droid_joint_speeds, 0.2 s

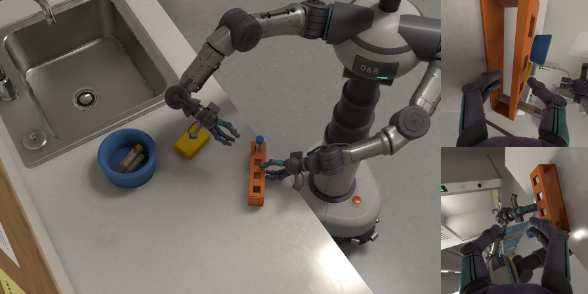R joints 126 41 -15 61 -131 92 -128, 382 -313 152, 27 88 -38, -11 -37 -92, 35, tips 0 -23 96, 8 23 97, -8 23 97. L joints 68 -12 97 47 112 26 -52, 394 -219 45, 16 -90 -41, 8 -40 91, 32, tips 0 22 96, 8 -21 97, -8 -21 97. Torso joints 363. Camera 1126 -137 1387, -49 -14 -86, -25 97 -1

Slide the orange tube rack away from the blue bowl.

[-0.02, 0.01, 0.01, 0.02, 0.00, -0.02, -0.04, 0.57, 0.000, 0.000, 0.000, 0.000, 0.000, 0.000, 0.000, 0.000, 0.000, 0.38, 0.76, -0.51, 1.18, -0.29, -0.23, 0.99, 0.61, 0.000, 0.000, 0.000, 0.000, 0.000, 0.000, 0.000, 0.000, 0.000, 0.000]
